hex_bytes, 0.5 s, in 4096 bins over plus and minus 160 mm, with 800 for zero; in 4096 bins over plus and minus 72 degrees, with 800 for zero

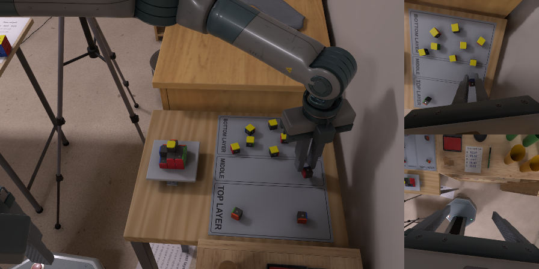R -211 407 102, 0 100 0, -17 0 -99, 128. L 190 705 492, 0 100 0, 98 0 20, 17. Base. Camera 1603, -4 77 64, 100 5 0

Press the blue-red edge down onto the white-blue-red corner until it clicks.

8008008008008008000008406E54517FD7FD780ED5800800800
